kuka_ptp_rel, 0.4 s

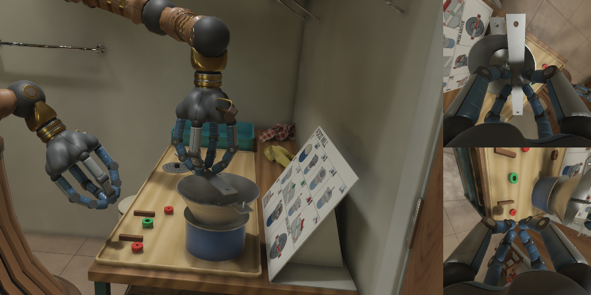R joints 79 51 -129 133 4 -73 102, 545 -167 935, 62 10 -78, 68 -56 46, 16, tips 0 -17 178, 18 0 179, 0 18 179, -17 1 179. L joints 3 75 -87 64 -105 86 -34, 761 -115 1030, 0 0 -100, -7 -100 0, 35, tips 0 26 179, 28 -3 179, 2 -28 178, -28 3 178. Torso joints 486. Base. Camera 958 -901 1337, -19 93 -31, 97 22 6

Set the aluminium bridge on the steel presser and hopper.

L: PTP_REL {A1 1.03, A2 0.28, A3 -0.18, A4 -2.14, A5 -0.24, A6 -1.34, A7 -3.60}
L: GRIP(20.3)
